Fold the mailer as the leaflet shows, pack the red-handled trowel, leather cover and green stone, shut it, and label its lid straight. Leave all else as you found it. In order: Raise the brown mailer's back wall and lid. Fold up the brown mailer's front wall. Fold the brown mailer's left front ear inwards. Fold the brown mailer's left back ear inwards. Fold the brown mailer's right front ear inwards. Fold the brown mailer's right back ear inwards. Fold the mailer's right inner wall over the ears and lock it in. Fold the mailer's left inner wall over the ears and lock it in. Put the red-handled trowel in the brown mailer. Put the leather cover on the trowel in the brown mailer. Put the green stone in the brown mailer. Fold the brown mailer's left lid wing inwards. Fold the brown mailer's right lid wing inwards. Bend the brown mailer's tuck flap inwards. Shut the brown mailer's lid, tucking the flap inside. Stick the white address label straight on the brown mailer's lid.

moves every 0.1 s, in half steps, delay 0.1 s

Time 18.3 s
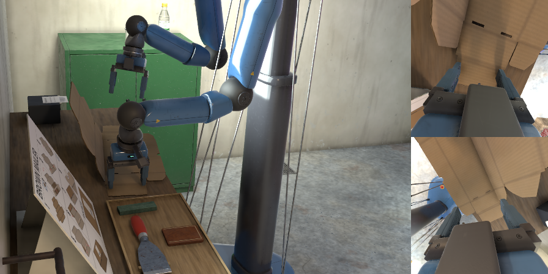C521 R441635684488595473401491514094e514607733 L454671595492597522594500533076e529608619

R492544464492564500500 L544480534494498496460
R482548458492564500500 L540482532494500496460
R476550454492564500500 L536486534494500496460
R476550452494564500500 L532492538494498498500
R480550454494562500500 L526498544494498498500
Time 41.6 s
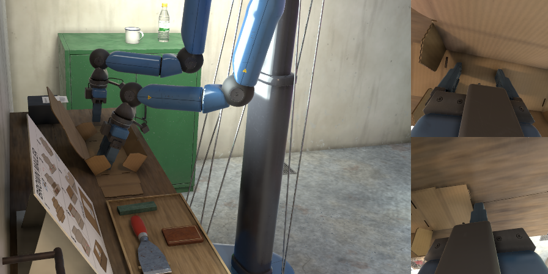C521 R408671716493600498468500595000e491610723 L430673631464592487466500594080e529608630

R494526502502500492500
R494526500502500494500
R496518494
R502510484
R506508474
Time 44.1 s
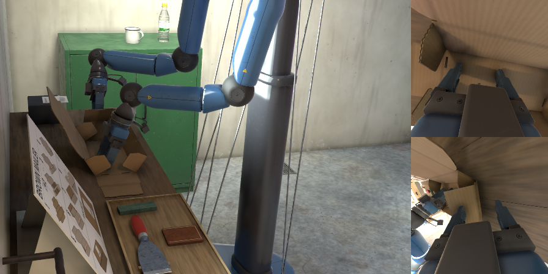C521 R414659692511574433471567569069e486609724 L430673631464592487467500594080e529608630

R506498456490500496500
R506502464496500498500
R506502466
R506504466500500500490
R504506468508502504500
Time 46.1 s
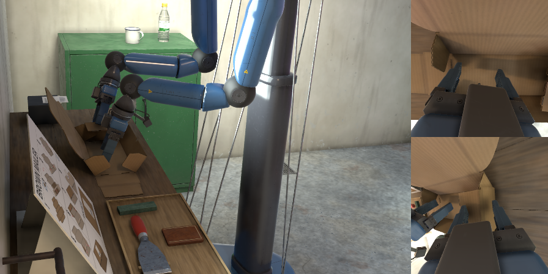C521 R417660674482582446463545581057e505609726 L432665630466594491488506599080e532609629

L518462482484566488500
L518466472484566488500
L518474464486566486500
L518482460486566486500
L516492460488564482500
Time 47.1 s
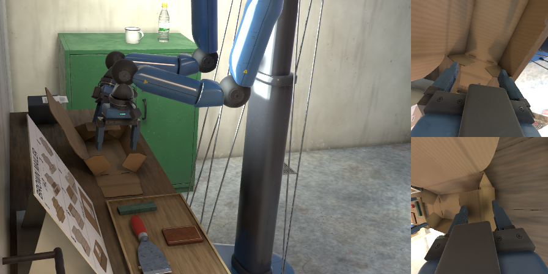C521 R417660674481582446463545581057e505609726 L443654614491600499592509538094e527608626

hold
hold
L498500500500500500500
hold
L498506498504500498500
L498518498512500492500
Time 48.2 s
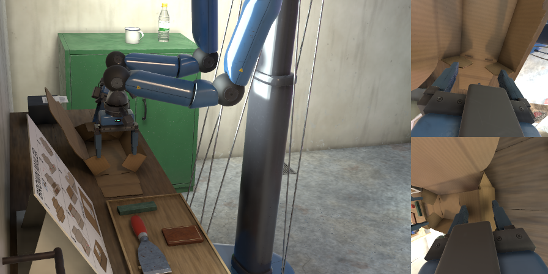C521 R417659674481582446463544582057e505609726 L443658613499600505594500533094e522606624

L498524500500500500460
L502522500500500500460
L504520500500500500460
L504520500500500500460
L502518500
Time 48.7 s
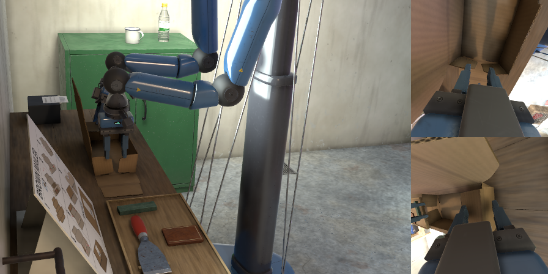C521 R417660674481583447463544582057e505609726 L443660613498600505594500533033e522607624

L500516500
L500516500
L502516500
L502516500
L502516500500500498512
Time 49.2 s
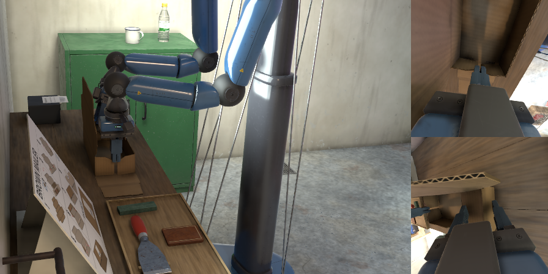C521 R418660674481583447463544582057e505609726 L443662613497600505594501533002e523607624

R498502494 L502512500
R498502492 L502510500
R496502492 L502508500
R496502492 L502512500
hold
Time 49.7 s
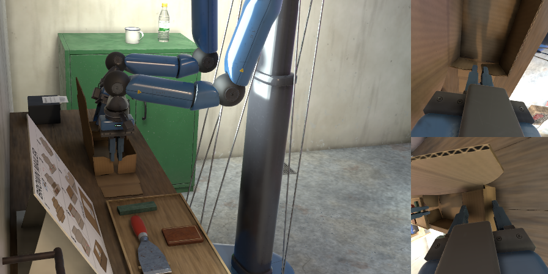C521 R418660673481583447463544582057e505609726 L443661613497600505594501533011e522607624

hold
hold
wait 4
R500500498
hold
hold
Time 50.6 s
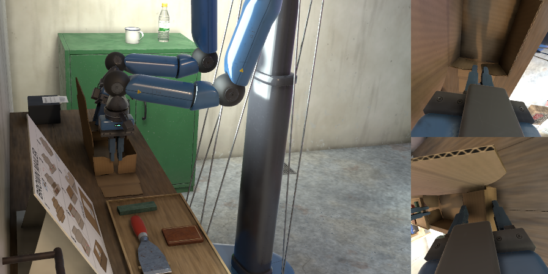C521 R417660672481583447463544582057e505609727 L443661613498600505594500533012e522607624

R496508498514506518494 L502516502500500500497
R494514496528512538486 L502518502
R494512496532514544500 L504518502500500498500
R492510500532514542476
R492514504526512534500
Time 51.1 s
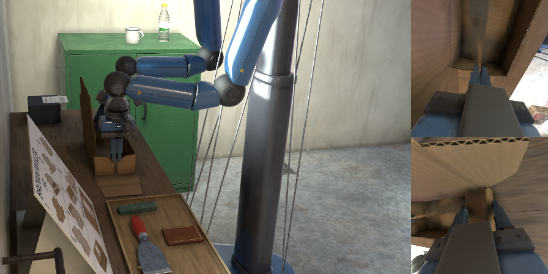C521 R417662672459584463462521590055e510608732 L443662613497600505594501533005e523607624

R494520502520510522490
R494528504514506510490
R494528506508504504490
R496524506
R496524508506502498490
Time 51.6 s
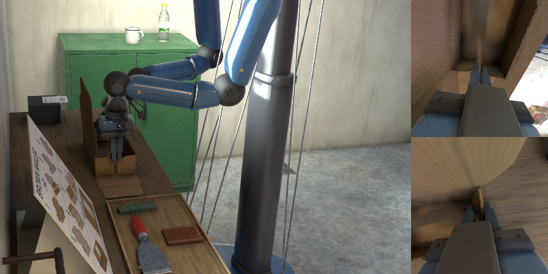C521 R415666674441578482467497594025e509607736 L443662613497600505594501533006e523607624

R494520510506502500485
R496518510
R494516512506504500500
R492514518508504500500
hold
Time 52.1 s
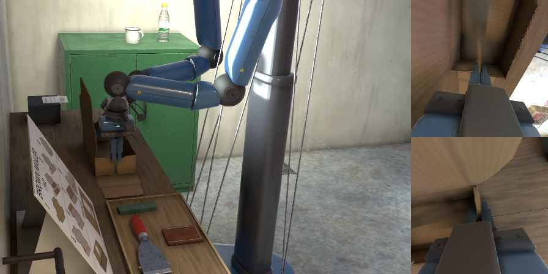C521 R415668675440578483467495594014e509608736 L443662613497600505594501533005e523607624

R494514514
hold
hold
hold
hold
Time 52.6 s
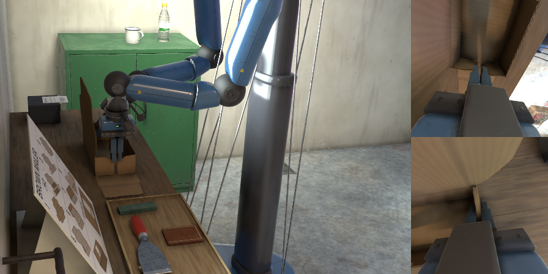C521 R414668676440578485468494595014e510608736 L443662613497600505594501533007e523607624

hold
hold
hold
R496520510
R496528510
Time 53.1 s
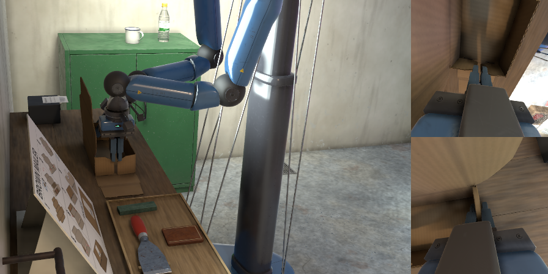C521 R414668676440578485468494595014e510608736 L443662613498600505594501533008e522607624

R496532510
R496534508
R496534508504502500505
R496536508504504500500
R496538508
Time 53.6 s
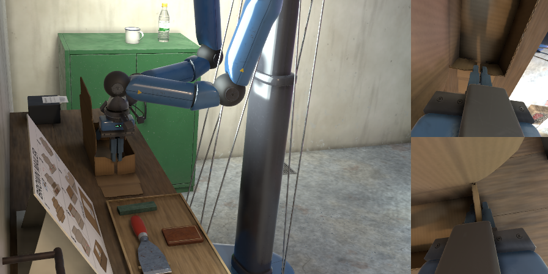C521 R414671677440579484467494594015e509608735 L443662613498600505594500533007e522607624

R494538508
hold
R494534508
R494526508 L500514500
R494518508
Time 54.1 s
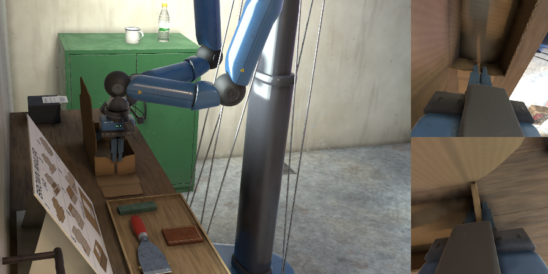C521 R414672677442580485468495594015e508608735 L443662613498600505594501533007e522607624

R494516506
hold
hold
L496502498
hold
hold
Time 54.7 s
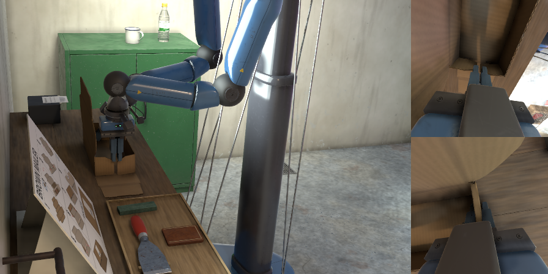C521 R414672677442580485468494594015e509608735 L443662613498600505594500533007e522607624

L498504500
L498502500
hold
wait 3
R494508506502502506510 L498502500500500498507
R494498506502502506509
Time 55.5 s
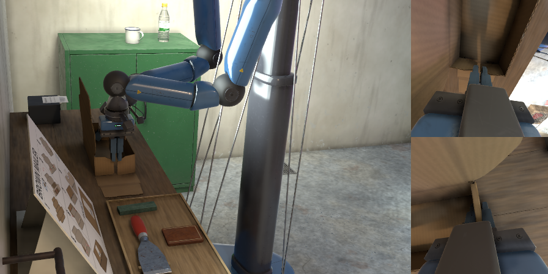C521 R414672677442580485468494594015e509608735 L443662613498600505594500533007e522607624

R494492502 L498502500500500500500
R494488498 L498502500
R496490496
hold
hold
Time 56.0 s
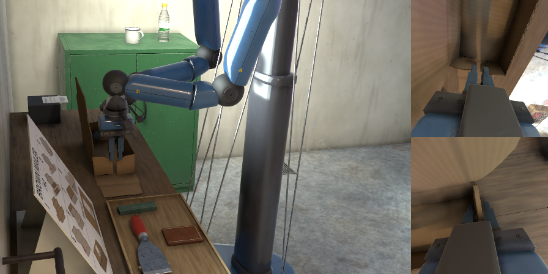C521 R414670677440579486468493595024e509608735 L443661613499600505594500533014e522607624

R498500502500500500486
hold
hold
hold
hold
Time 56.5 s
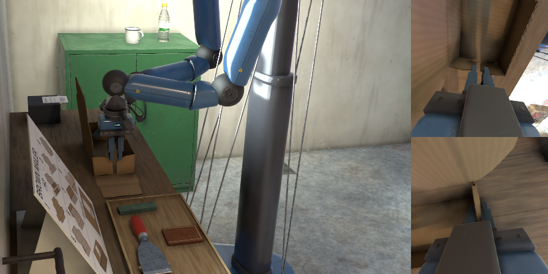C521 R414669677440579485468494595014e509608736 L443661613499600505594500533014e522606624

hold
hold
hold
R498504500
R498510502
R498514506
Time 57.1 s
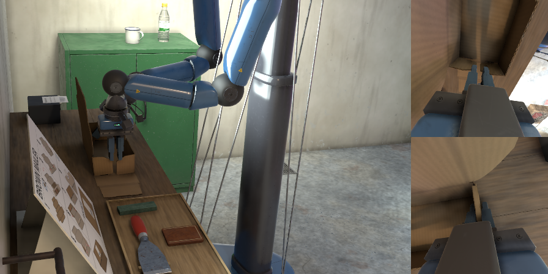C521 R414670677440579485468494595014e509608736 L443661613499600505594500533014e522606624

R498522506
R498528506
R498532506504502500500 L500506500
R498534506
R496536506
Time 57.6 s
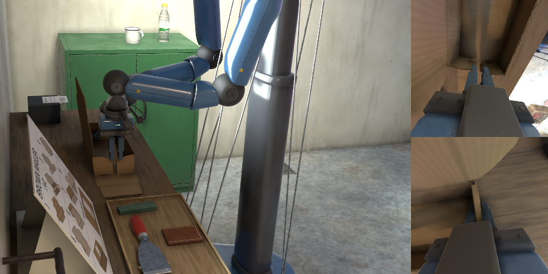C521 R414671677441579485468494594015e509608735 L443661613498600505594500533014e522606624

R496534506
hold
hold
R496522506
R496514506
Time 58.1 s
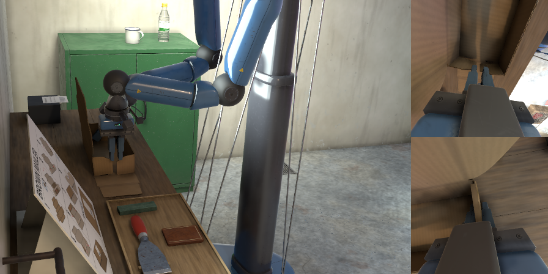C521 R414672677442580484467495594015e508608734 L443661613498600505594500533014e522606624

hold
hold
R496508504502502506490 L498510512
R496504502 L496510522
L500488514500500500500
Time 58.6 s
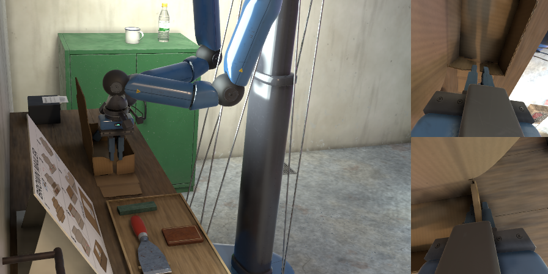C521 R414672677442580485467495594015e509608735 L442661614498600505594500533013e522607624

L508466492498496502487
R494504508 L524468454490478516500
R492504514504502506500 L537486422484460526500
L535500426492444516500
L524508442502432504500
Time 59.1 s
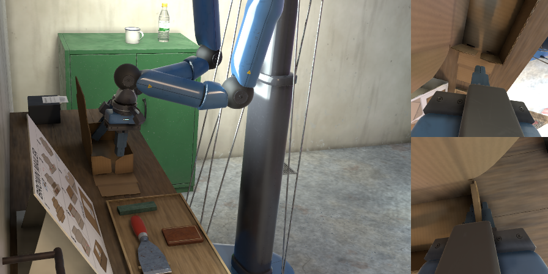C521 R413672678442580484468495595014e509608735 L447656606488599497587512547000e532609625

L516516448508428500500
L514522448508430500500
L514526450508430498500
L514528452508428498500
L510532454508428500500
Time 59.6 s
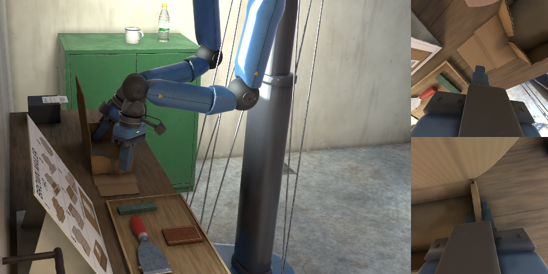C521 R413672678442580484468496595014e509608735 L453660591489599495538509592000e533609623

R496506506 L506536456508430500500
R496510506 L504538458508430500500
R496514506 L502536462508436500500
R498514506 L502522478506460500500
hold
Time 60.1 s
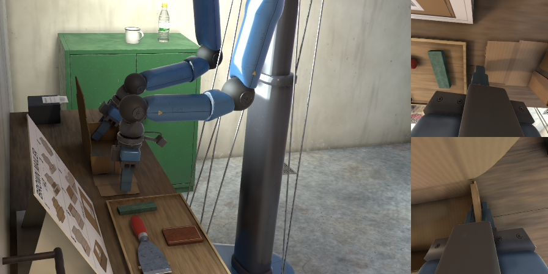C521 R413672678442580484468496595014e509608735 L455670579492600497472500596000e529608619

L498500500
hold
L498502500498500498500
L492512500500500496500
L486524500502498494500
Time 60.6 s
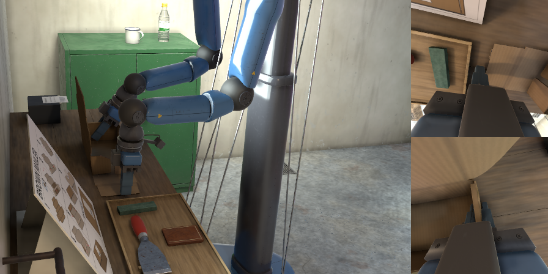C521 R413672678442580484468496595014e509608735 L455671578493600497466500594000e528608619

L488524500502498494500
L494516504500500496500
L494508516
L490506526
R498514504 L492500522
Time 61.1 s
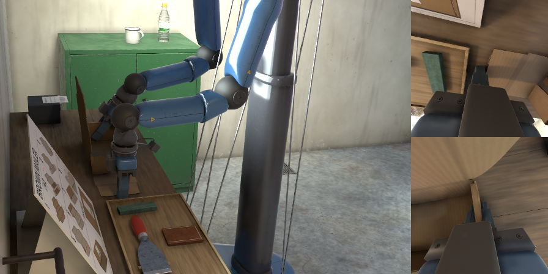C521 R413672678442580484468496595014e509608734 L453675579497600498466501594000e524606617

L494492514502500504500
R498514504 L494478516508500510500
L492468520516502516500
L490468526524502520500
L488472530530500522500
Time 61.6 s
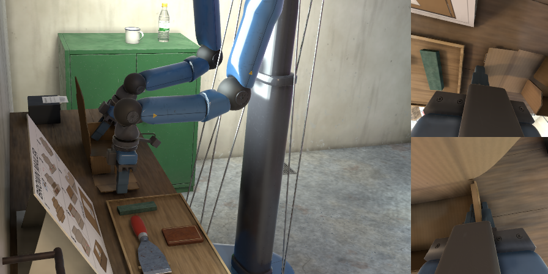C521 R413672678443580485468496595014e509608734 L452671581492600501466496594000e527607618

L486484536536500518500
L486500540536502514500
L486516540532502510500
L488516530526502508520
L488496526522502510500
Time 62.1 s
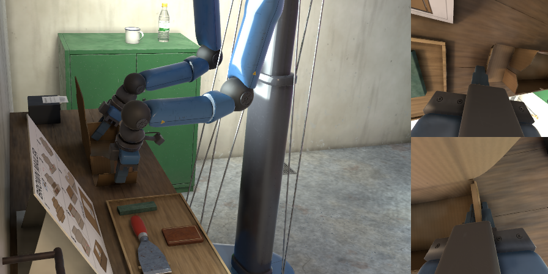C521 R413672678443581485468496595014e509608735 L449667589478593529470465589000e528607617

L490474524518500512540
L488470522518500512500
L484476522520500510540
L482480520520500508531
L480484522522502506529
